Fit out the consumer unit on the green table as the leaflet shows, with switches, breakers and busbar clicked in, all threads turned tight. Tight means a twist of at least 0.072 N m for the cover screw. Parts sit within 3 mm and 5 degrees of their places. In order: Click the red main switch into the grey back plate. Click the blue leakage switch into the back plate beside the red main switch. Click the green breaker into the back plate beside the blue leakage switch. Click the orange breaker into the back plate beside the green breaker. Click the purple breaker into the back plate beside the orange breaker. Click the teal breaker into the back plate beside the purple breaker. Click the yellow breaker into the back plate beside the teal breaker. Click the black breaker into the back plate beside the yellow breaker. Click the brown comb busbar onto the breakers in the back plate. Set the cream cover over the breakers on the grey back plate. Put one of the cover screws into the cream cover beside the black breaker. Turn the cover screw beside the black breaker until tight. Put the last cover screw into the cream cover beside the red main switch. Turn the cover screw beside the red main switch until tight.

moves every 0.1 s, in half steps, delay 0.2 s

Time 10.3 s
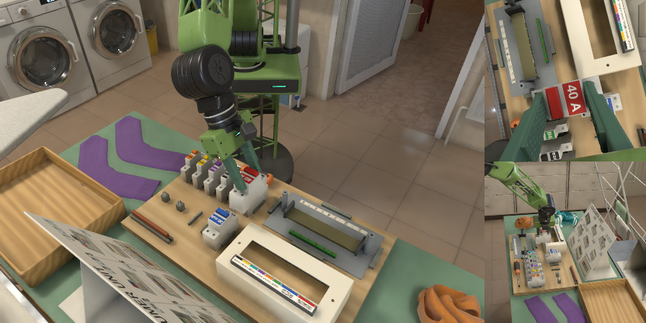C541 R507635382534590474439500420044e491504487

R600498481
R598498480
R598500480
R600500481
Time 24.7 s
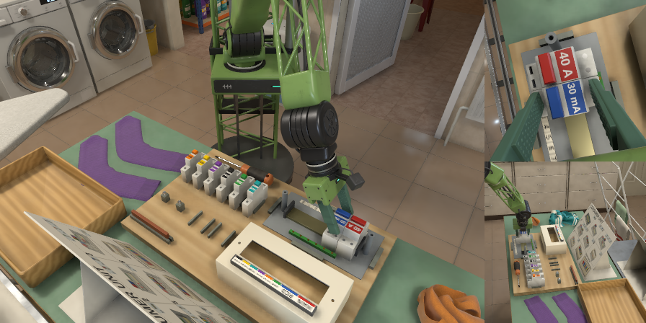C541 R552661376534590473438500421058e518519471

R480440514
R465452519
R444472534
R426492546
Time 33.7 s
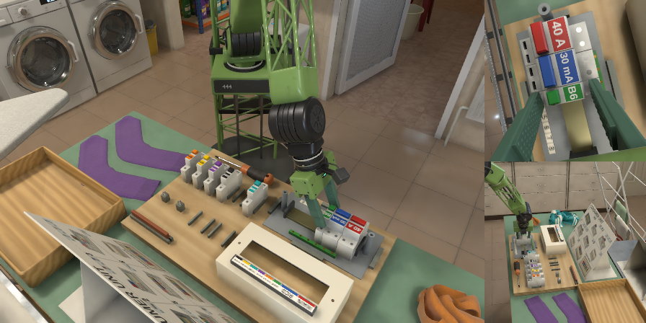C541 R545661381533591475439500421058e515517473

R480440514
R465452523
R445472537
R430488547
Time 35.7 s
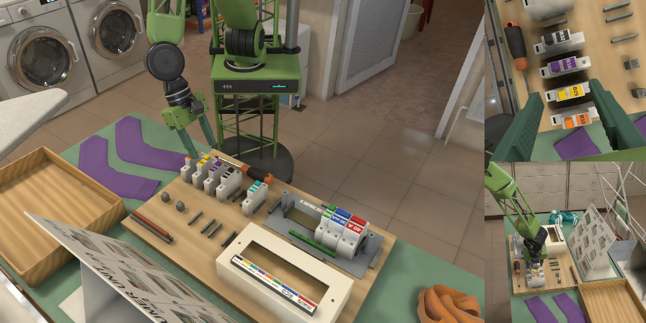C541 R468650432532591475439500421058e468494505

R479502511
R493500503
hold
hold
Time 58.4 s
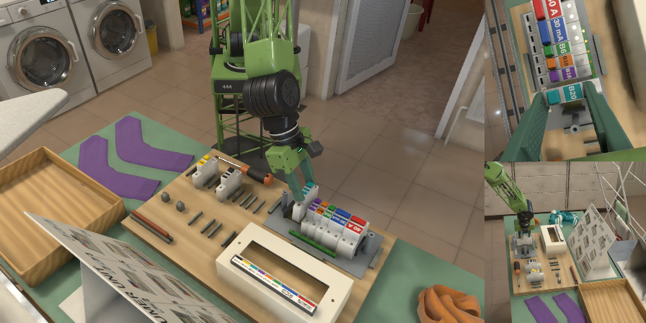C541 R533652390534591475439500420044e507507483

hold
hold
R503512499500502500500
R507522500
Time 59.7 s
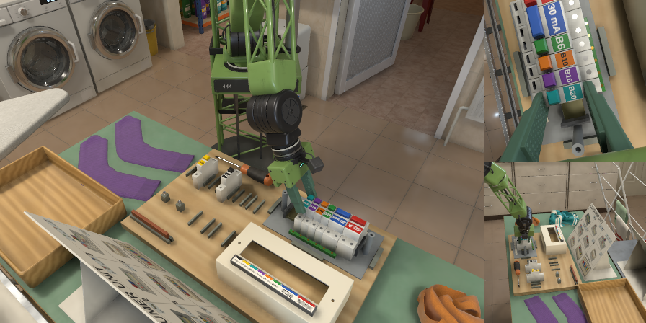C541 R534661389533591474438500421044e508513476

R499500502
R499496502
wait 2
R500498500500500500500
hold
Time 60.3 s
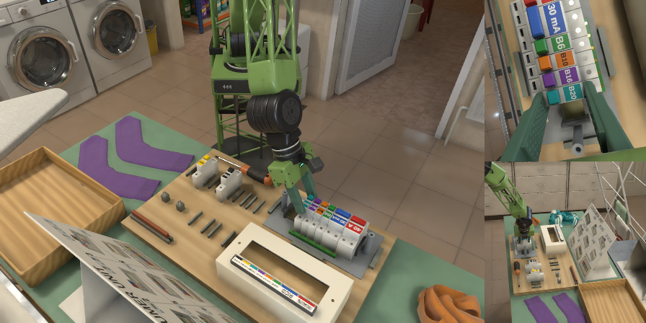C541 R534661389533591474438500421044e508513477

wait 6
R500500500500500500514
hold
hold
hold
hold
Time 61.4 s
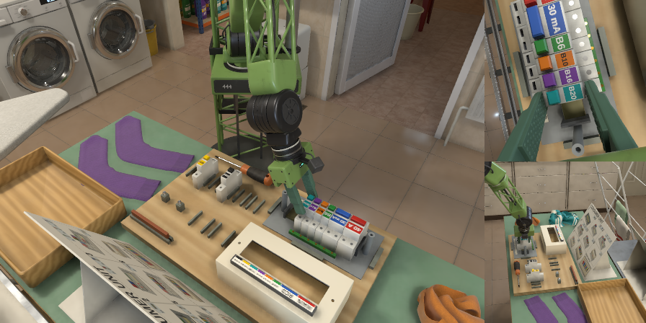C541 R535661389533591474438500421053e508513477

hold
R496476502
R491450507502500501500
R480440514
R467452520
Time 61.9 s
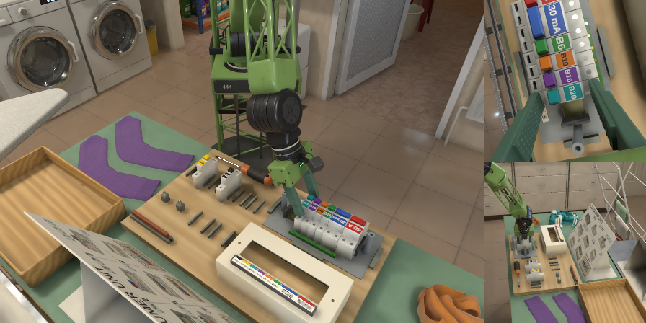C541 R534659389533591475438500421058e508511478

R445472533
R428490546
R419502549
R415502552
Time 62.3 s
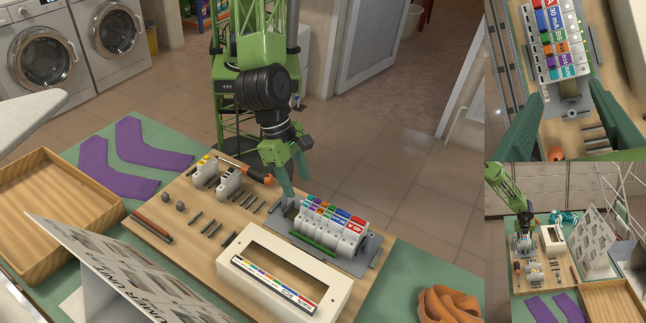C541 R525649395533591475438500421058e501503488

R415504552
R417504553501500503500
R417504553
R414504553
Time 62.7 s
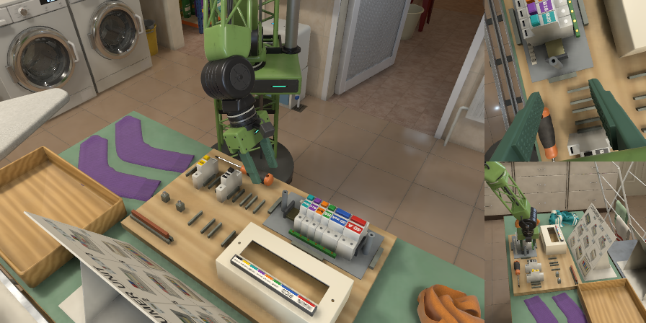C541 R508649405533591475438500421058e492500492

R415506552
R417504553502498501500
R418502551
R423504547
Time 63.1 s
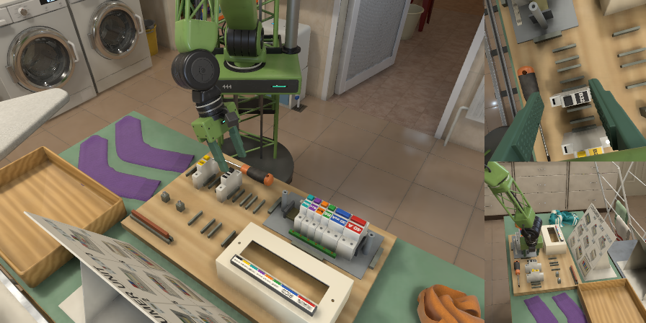C541 R489650417532591475438500421058e481497498

R440504538
R460502525
R481502512
R495502504
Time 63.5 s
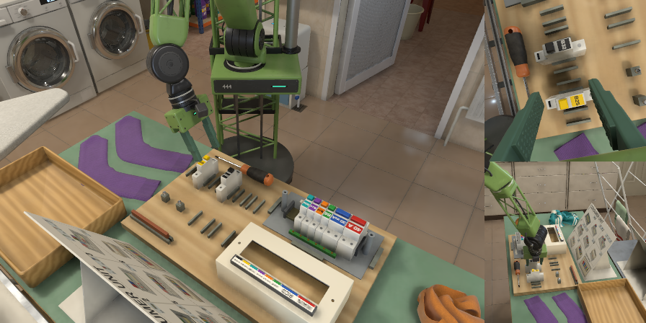C541 R473651428532591475439500421058e471495503

hold
hold
R500516500
R500532500
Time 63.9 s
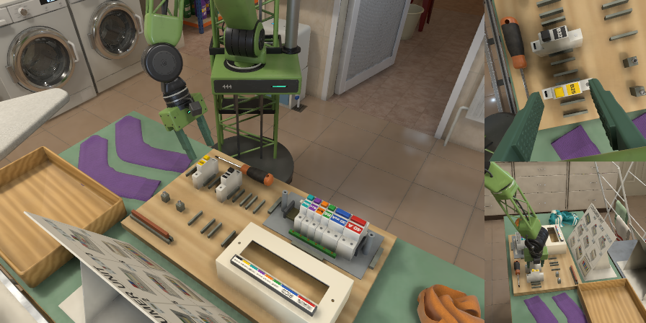C541 R470651429532592476439500421058e470495503

R500540500502500501500
R500538500
R501536498
R500530500
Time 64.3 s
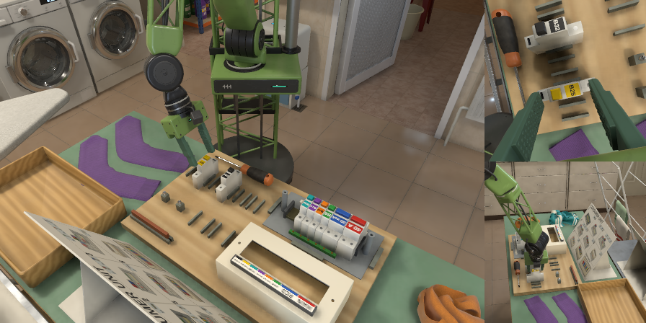C541 R471659429531592476439500421058e468499498

R500514500
hold
hold
R500502500499500502460
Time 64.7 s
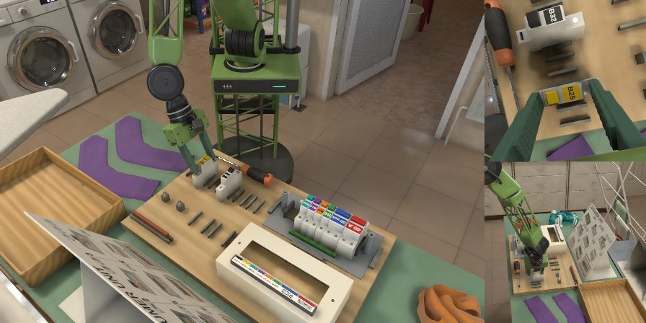C541 R471663429531592476439500421058e467502494

R500502500499500502460
R500500500500500500460
R500498500501500498460
R500500500500500500490
R500500500500500500490
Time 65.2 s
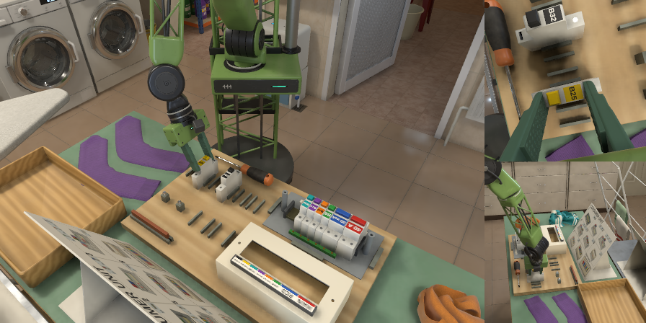C541 R471663429531592476439500421044e467502494

R500500500500500500490
hold
hold
hold
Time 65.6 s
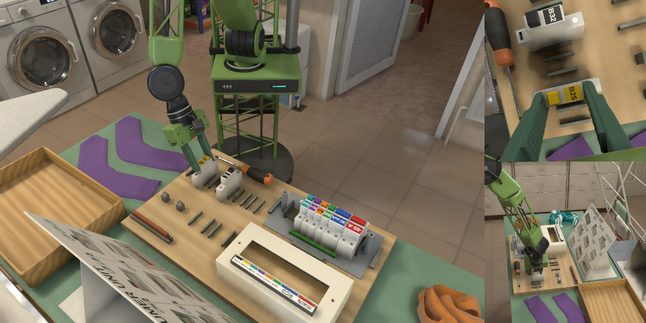C541 R470663429531592476439500421044e467502494

hold
R500472500
R500442500
R499416502
R501406498
R507408497
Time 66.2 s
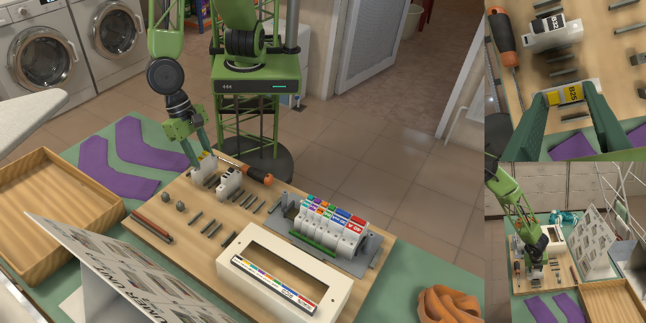C541 R470654429531592476439500421044e470496503

R515424490
R537454478
R559478463
R578494451
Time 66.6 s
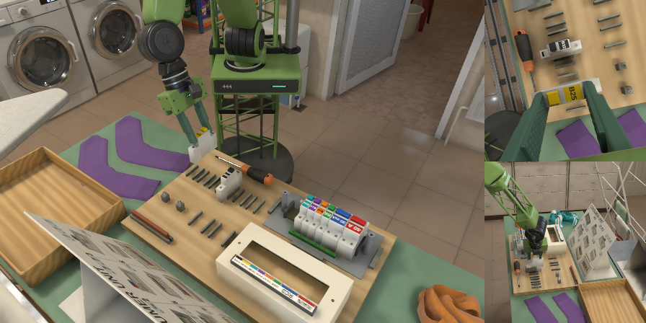C541 R472638428531592476439500421044e474489512

R587498445
R591498445
R590500444
R590500444
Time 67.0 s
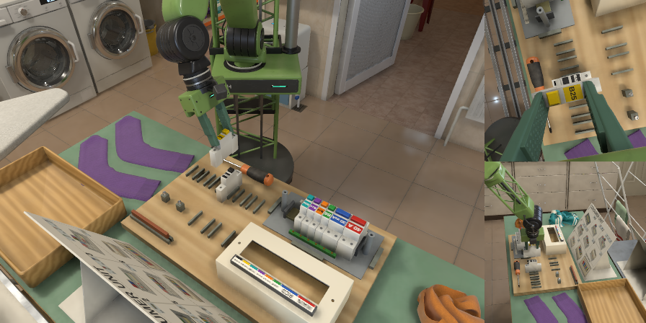C541 R491635417531592476439500421044e486491507

R590500444
R590498447
R589502446
R578514451
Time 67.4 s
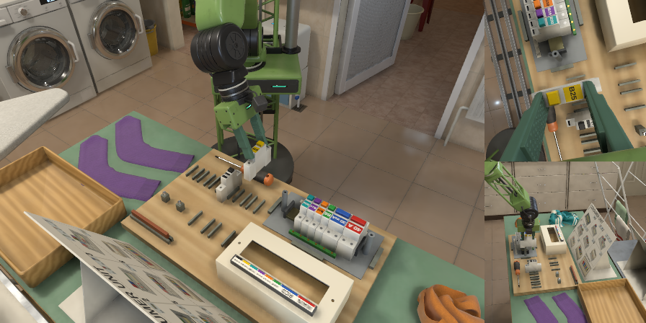C541 R511635404531592476439500421044e496495500

R564534459
R545560471
R526578483
R511572490
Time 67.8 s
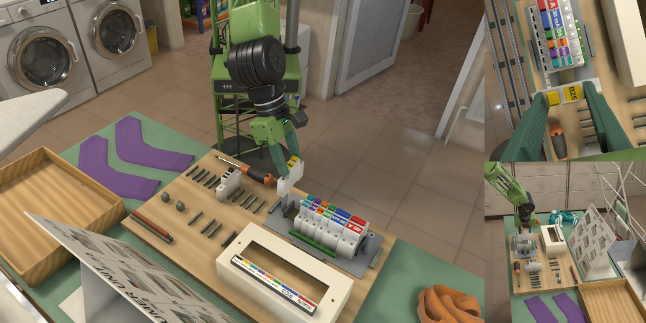C541 R527640394531592476439500421044e504502490

R504550498
R500524500
R500508500
hold
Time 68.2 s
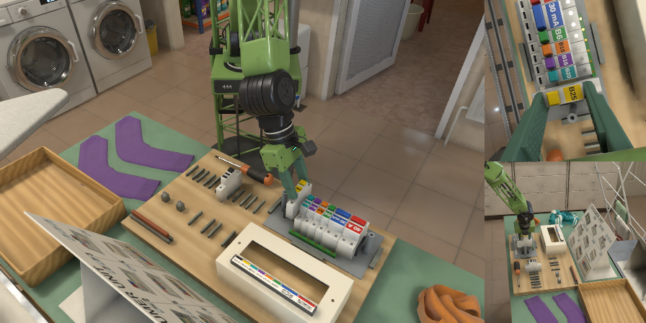C541 R530654393531592476439500421044e506508482

R500498500
R500500500
R504510498
R509520496
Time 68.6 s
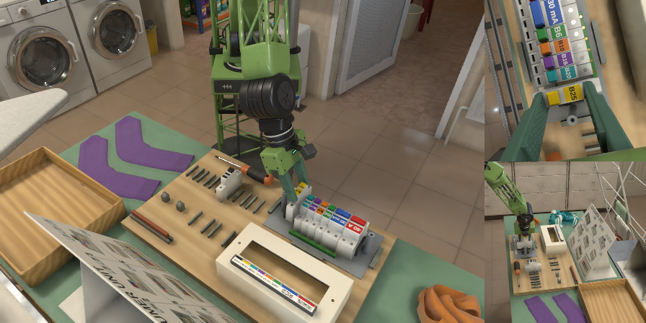C541 R530654392531592476439500421044e506508482

R507526497
R502526501
R500522500500502500500
R500518500
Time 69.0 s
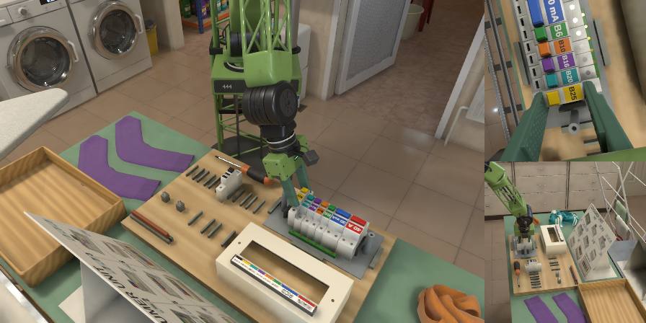C541 R531660392531592476439500421044e507511479

R500518500
R500522500
hold
R500518500
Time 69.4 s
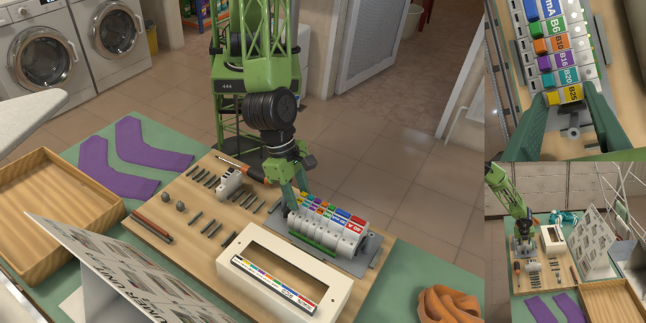C541 R531661392531592475438499421044e507512477

R500508500502500501500
R500496500
R500494500
hold
hold
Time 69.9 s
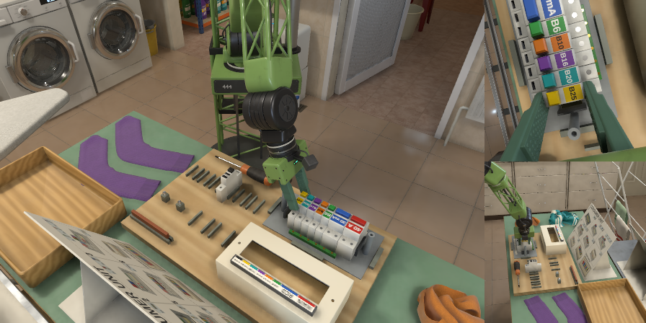C541 R531661392530592475438499421044e507511478

R500500500500500500500
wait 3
R500500500500500500514
hold
hold
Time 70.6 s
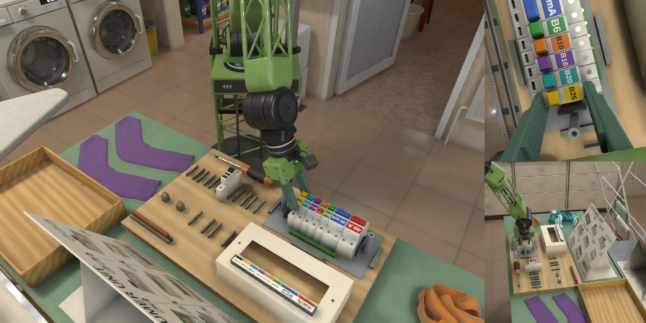C541 R531661392530592475438499421046e507511478

hold
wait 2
R496476502502500501500
R492450505
R484440511
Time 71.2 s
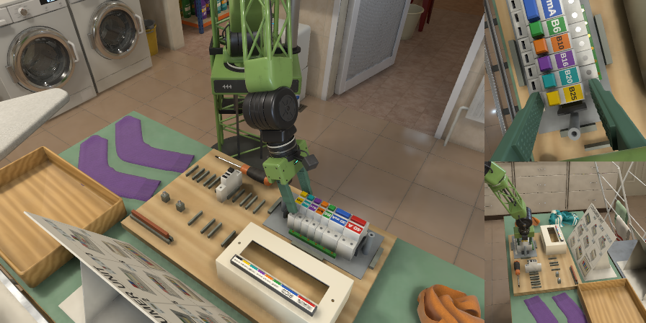C541 R531661392530592475438499421058e507510479

R469452516
R449470527501500498500
R432490539
R420502543
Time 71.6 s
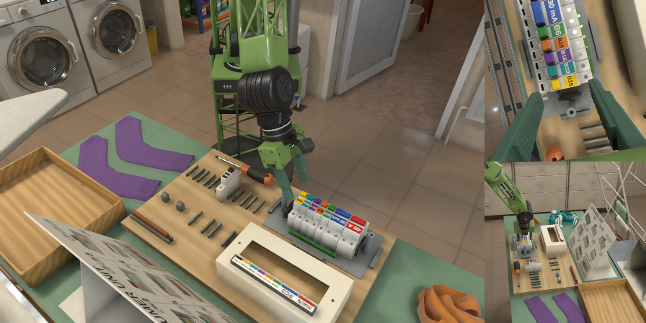C541 R527650394530592476438499421058e504505486

R418504547498498499500
R417504546
R417504546501500498500
R419506545
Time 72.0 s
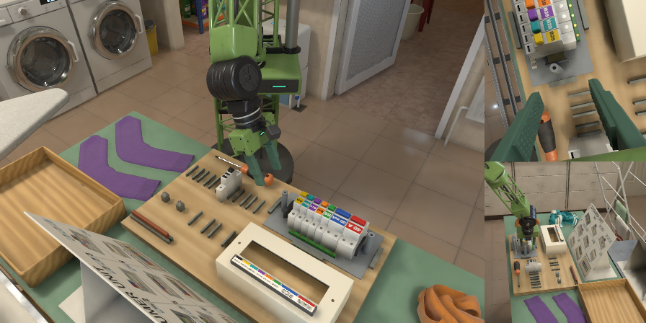C541 R510649404531592475439499421058e494501491

R424506541
R442504530
R461502523500500500500
R481502512
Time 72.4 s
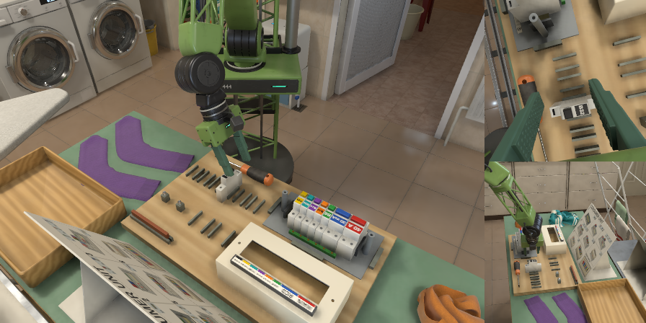C541 R491650414532591475439500421058e481498496

hold
hold
hold
hold
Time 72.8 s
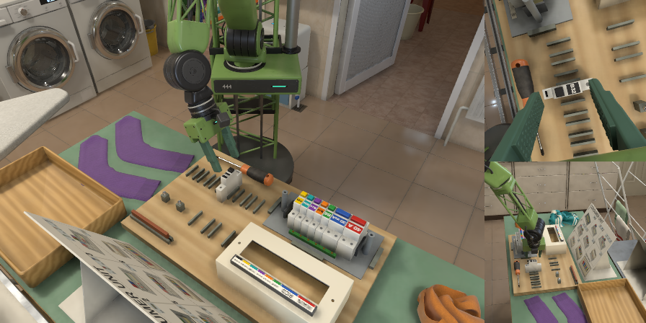C541 R487651416532591475439500421058e480498497

R498516499
R498534499
R501542498
R502540501
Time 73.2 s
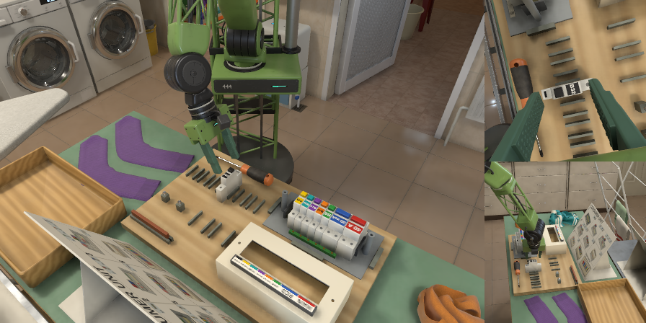C541 R487654416532591475439500421058e479500494

R499536502
R500532500
R500518500
hold
